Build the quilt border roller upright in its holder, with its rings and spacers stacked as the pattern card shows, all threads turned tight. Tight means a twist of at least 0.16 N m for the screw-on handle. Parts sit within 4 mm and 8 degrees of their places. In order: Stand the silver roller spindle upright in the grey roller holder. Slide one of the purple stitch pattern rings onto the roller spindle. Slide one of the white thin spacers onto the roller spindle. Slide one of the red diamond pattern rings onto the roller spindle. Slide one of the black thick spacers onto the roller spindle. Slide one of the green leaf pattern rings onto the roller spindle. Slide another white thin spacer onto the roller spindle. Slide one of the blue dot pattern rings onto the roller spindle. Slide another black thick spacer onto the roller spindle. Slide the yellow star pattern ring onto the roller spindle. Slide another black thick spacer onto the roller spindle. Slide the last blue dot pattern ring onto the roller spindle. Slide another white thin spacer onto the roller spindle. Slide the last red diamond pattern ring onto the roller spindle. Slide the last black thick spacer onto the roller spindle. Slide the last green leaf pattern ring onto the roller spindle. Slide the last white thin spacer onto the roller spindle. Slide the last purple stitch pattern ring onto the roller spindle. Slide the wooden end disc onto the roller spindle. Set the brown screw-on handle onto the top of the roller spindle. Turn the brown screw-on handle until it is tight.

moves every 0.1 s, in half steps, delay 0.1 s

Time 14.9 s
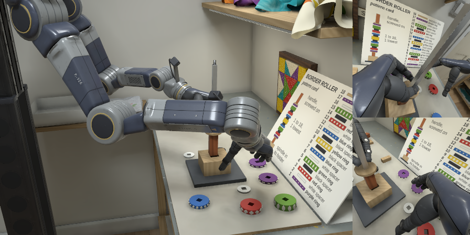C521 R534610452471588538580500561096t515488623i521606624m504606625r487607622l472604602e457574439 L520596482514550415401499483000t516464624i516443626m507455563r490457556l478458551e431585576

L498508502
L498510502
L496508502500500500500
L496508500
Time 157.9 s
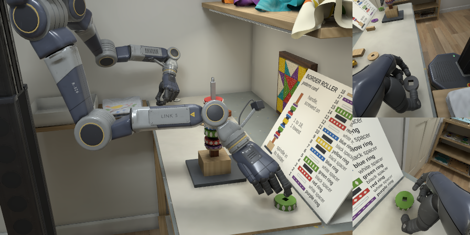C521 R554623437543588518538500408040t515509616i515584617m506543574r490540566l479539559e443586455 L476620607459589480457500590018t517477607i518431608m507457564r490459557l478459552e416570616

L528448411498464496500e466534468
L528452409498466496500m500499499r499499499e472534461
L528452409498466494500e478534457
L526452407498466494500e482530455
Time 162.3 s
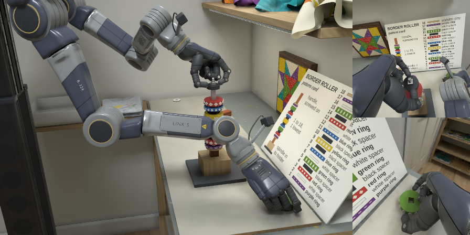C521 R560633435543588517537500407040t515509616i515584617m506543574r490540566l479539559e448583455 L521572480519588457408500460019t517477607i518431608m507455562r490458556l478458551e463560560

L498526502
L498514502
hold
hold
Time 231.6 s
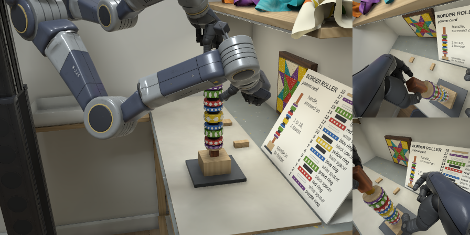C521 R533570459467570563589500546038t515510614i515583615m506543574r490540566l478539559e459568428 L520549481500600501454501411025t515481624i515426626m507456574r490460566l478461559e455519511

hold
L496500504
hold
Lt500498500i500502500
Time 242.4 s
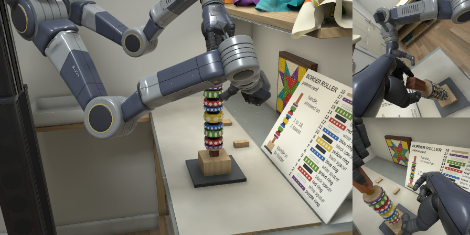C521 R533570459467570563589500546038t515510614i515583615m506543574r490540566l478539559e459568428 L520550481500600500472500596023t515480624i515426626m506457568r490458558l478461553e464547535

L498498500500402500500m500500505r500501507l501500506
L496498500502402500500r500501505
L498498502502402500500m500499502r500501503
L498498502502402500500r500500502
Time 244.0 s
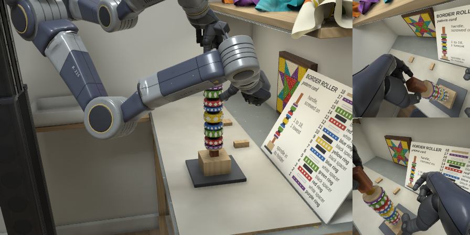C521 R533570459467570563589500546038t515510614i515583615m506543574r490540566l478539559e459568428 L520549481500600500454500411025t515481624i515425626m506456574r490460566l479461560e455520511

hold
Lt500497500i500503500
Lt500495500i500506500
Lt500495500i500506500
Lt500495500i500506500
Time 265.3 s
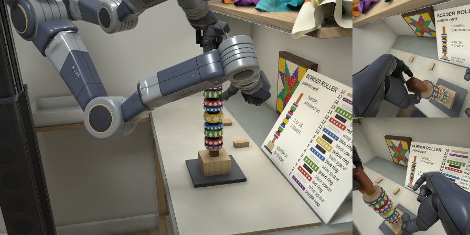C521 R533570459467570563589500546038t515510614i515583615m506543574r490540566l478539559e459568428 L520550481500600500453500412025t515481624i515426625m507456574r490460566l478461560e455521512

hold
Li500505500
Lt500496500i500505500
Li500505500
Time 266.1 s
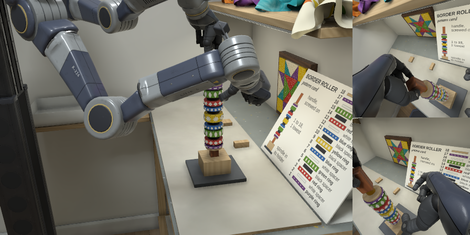C521 R533570459467570563589500546038t515510614i515583615m506543574r490540566l478539559e459568428 L520550481500600500453500412013t515474624i515435626m507456574r490460566l478461560e455521512

Lt501486496i502514495m500500497r500499498l501500498
Lt502477493i503519492r500500497
Lm500500497r500500497l501500497
L496498502500510500500t502478493i503520493m500500497r500500497
L496498502498530500500m500500497r500500497l501500497
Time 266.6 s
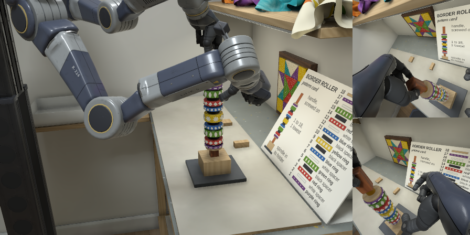C521 R533570459467570563589500546038t515510614i515583615m506543574r490540566l478539559e459568428 L520550481500600500452500412011t515473624i515438625m507456571r490460563l479461557e455523512

L496498504498546500500m500500497r500500497
L496498504500550500500
L496498502500562500500m500500497r500499497l500500498
L496500502500582500500
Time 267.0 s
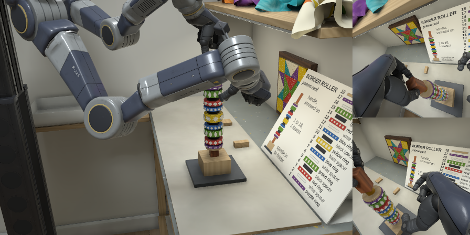C521 R533570459467570563589500546038t515510614i515583615m506543574r490540566l478539559e459568428 L520550481500600500426500433011t515473624i515437625m507456567r490460559l480461554e454539516

L496500502500598500500m500500497l500499498
L496498502500604500500
L496500502500604500500m500499498r499499499l500499499
L498500502500604500500
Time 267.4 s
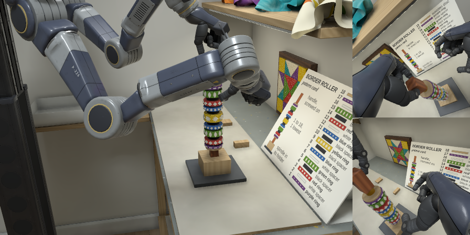C521 R533570459467570563589500546038t515510614i515583615m506543574r490540566l478539559e459568428 L520550481500600500400500500011t516473624i515437625m507456564r491459557l479460552e455552526

L498500502500604502500
L498500502500604502500r500499499l500499499
L496500502498606500500
L496500502498606502500
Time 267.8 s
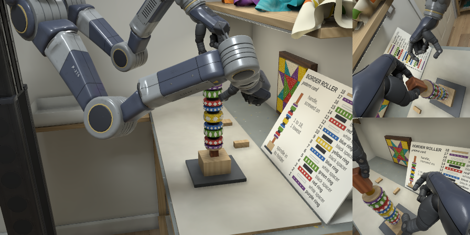C521 R533570459467570563589500546038t515510614i515583615m506543574r490540566l478539559e459568428 L520550481500600501429499570011t516473624i515437625m507455563r490458556l478459551e460552533

L498498502500604502500
L498500502500604502500
L496498502498596502500
L494498504498578502500
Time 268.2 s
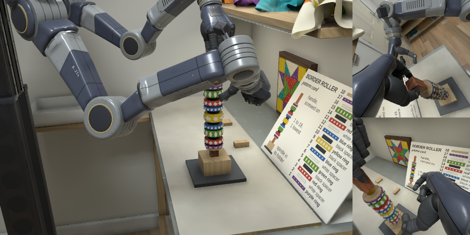C521 R533570459467570563589500546038t515510614i515583615m506543574r490540566l478539559e459568428 L520550481500600501498499600011t516473624i515437625m507455563r490458556l478459551e468539536

L496498504500564500500
L496498502500558500500
L494498504500538500500
L494498504500514500500
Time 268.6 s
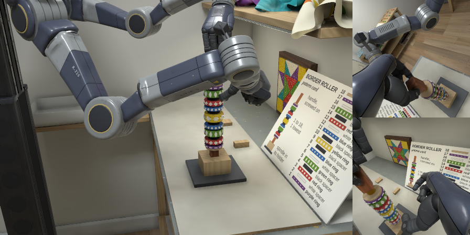C521 R533570459467570563589500546038t515510614i515583615m506543574r490540566l478539559e459568428 L520550481500600500544500590011t516473624i515437625m507455563r490458556l478459551e471524535

hold
hold
Lt501482495i503518494r500499500
L496498502500494500500t500492498i501508498
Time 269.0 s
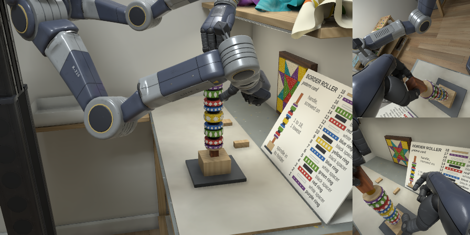C521 R533570459467570563589500546038t515510614i515583615m506543574r490540566l478539559e459568428 L520550481500600500546500589012t516473624i515437625m507455563r490457556l478459551e471523535

L496498502500480500500t500501500i500499500r500501500
L496498502500462498500t500502500i500498500r500501500
L496500504502440498500t501503500i500497500
L496500502500424500500t501504500i500497500
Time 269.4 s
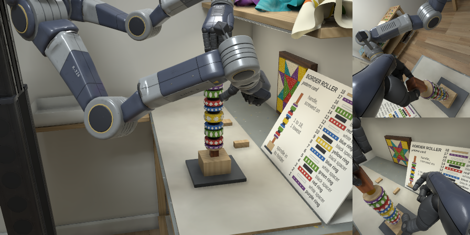C521 R533570459467570563589500546038t515510614i515583615m506543574r490540566l478539559e459568428 L520550481500600500520499598015t515475624i515434626m507455563r490458556l478459551e469535536

L496500502500412500500t500507500i500490500m500502503r500500503l500500502e468576493
L496498502500406500500t500504500i500492500m499502507r500501503l500501503
L496498500500402500500m499502507r500501507l501502506
L498498500500402500500m500500506
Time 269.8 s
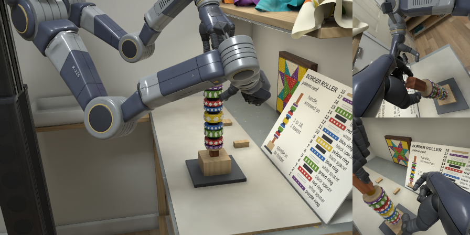C521 R533570459467570563589500546038t515510614i515583615m506543574r490540566l478539559e459568428 L520550481500600500452500588024t515480624i515426626m506457569r490459560l478460554e462550534

L498498502500402500500m500499504l500500503
L498498502500402500500m500499503r500500502l500500502
L498498502502402500500r500500502l500500502
L498500502502402500500
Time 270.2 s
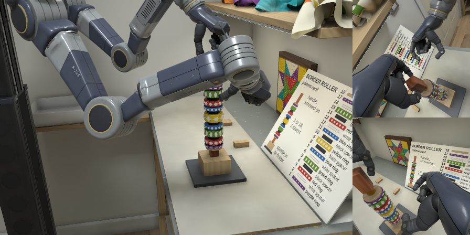C521 R533570459467570563589500546038t515510614i515583615m506543574r490540566l478539559e459568428 L520550481499600500406500533025t516480624i515425626m506457574r490459565l479461558e457553529

L496500502502402500500r500501502
L496498500502402500500
L498498502502400500500
L498498502500400500500
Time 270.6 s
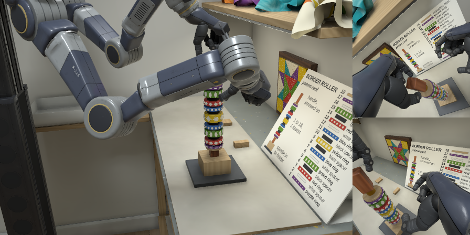C521 R533570459467570563589500546038t515510614i515583615m506543574r490540566l478539559e459568428 L520550481499600500408499461025t516480624i515425626m506456574r490460566l479460559e455545520

L496498502500416500500
L496498502502436500500
L496498504500446500500
L496498504500450500500
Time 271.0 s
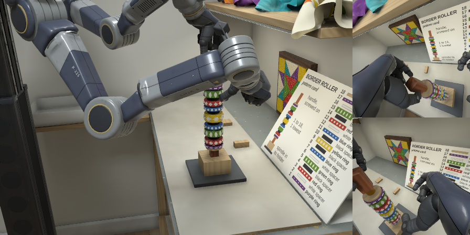C521 R533570459467570563589500546038t515510614i515583615m506543574r490540566l478539559e459568428 L520550481499600500441500419025t516480624i515425626m506456574r490460566l479460559e455529513

L496498502500468498500
hold
L496500504500498500500
hold
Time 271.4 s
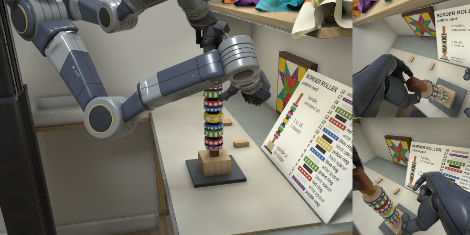C521 R533570459467570563589500546038t515510614i515583615m506543574r490540566l478539559e459568428 L520550481500600500454500411025t516480624i515425626m506456574r490460566l479460559e455520511

hold
Lt500497501i500504500
Lt500496501i500506500
Lt500495500i500506500
Lt500494500i500506500
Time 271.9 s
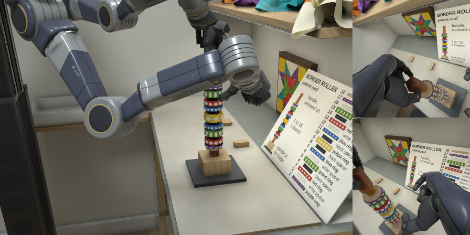C521 R533570459467570563589500546038t515510614i515583615m506543574r490540566l478539559e459568428 L520550481500600500454500411020t516478625i515430626m506456574r490460566l479460559e455520512

Lt499494500i500506500
Lt499495500i500506500
Lt499499500
Lt501492498i501508498r500499499
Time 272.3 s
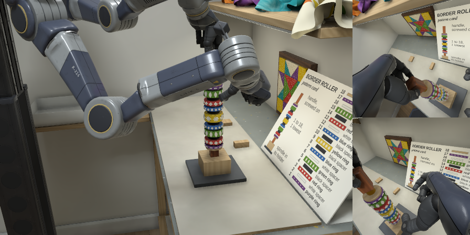C521 R533570459467570563589500546038t515510614i515583615m506543574r490540566l478539559e459568428 L520550481500600500454500411013t515474625i515435626m506456574r490460566l479460559e455520512

Lt501483495i502516495m500500497r500500497l500500498
Lt502477492i503521492
L496498504500502500500m500500497r500500497l501500497
L496498502498520500500t502477493i504522492m500500497r500500497
L496498504498540500500m500500497r500500497l501499498
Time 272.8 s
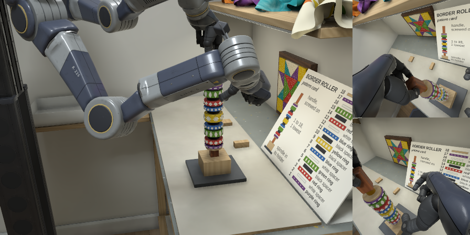C521 R533570459467570563589500546038t515510614i515583615m506543574r490540566l478539559e459568428 L520550481500600500448500414010t516472624i515436626m506456570r490460562l479460556e455524512

L494498504500550500500t502477492m500500497r500500497l500500498
L496498504500554500500
L496498502500570500500m500500497r500500497l500500498
L496498502500590500500
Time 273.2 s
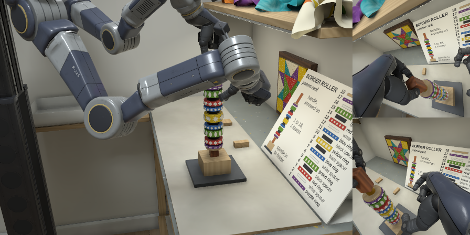C521 R533570459467570563589500546038t515510614i515583615m506543574r490540566l478539559e459568428 L520550481499600500422499438010t516471624i516436626m506456567r491460560l479460554e454536515

L498498502500600500500
L498498502500602500500m500499497r499499499l500499498
L496498502498602500500
L496498500498598500500t495478493i504523492r500499499
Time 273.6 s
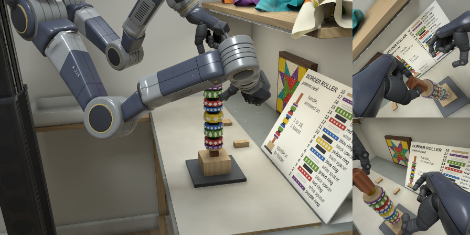C521 R533570459467570563589500546038t515510614i515583615m506543574r490540566l478539559e459568428 L520550482499600500401499516010t523471624i515436626m507455563r490460557l478459552e455552527

L496498500500564498500
L496498500500526498500t489478493r500499499l500499499
hold
Lt487479493i504524491r499498499
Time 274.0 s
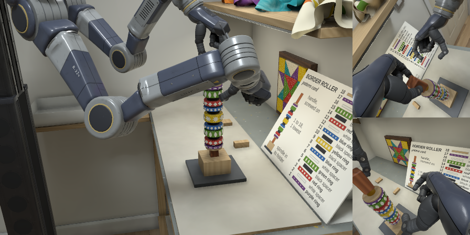C521 R533570459467570563589500546038t515510614i515583615m506543574r490540566l478539559e459568428 L520550482501600501410500543010t524470624i515435626m507455563r490459556l478458551e456554530

Lt493484495i503520493
L496498500498498502500t496494498i502508498r500500501
L496498500500494502500t500501500i500499500r501501500
L496498500500482500500t500502500i500498500
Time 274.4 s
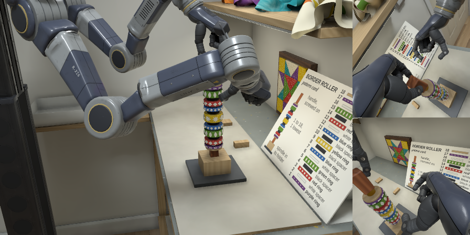C521 R533570459467570563589500546038t515510614i515583615m506543574r490540566l478539559e459568428 L520550481500600500409500540011t525471624i515435626m507455563r490458556l478458551e456554529

L496496500500472500500t499503500i500497500
L496482502500478500500t500504500i500496500
L496464506t496510500i500490499m500500502r500501504l500502504
L489458519496496500500t493517500i500484499m500502507l500501503
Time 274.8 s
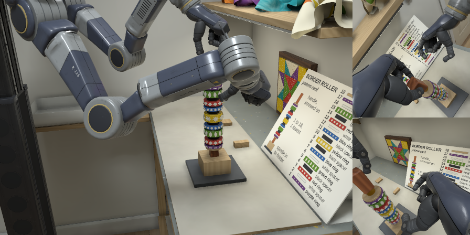C521 R533570459467570563589500546038t515510614i515583615m506543574r490540566l478539559e459568428 L520546481500600500404500527020t524477625i515429626m507455563r491459557l478459551e457551527

L476464537494496502500t492514500m500502508r499501507l501502505
L459476560490492502500m500501507l500501502
L447488575486488503500t497503500m500499505r500501503l500500502
L449494570488490503500r500500502l500500502
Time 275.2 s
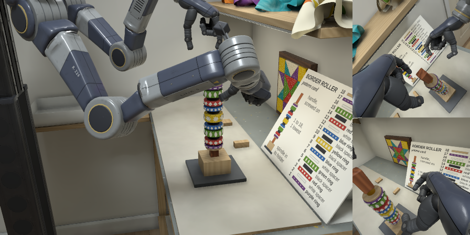C521 R533570459467570563589500546038t515510614i515583615m506543574r490540566l478539559e459568428 L512541492499600492402500521039t516491625i515416625m507457572r490460563l478460556e456555530

L459496556490492502500r500500502e486524507
L466496548492492502500e465514470
L468496544492494502500r500500501l500500502e441504433
L468498542494494502500e439494429
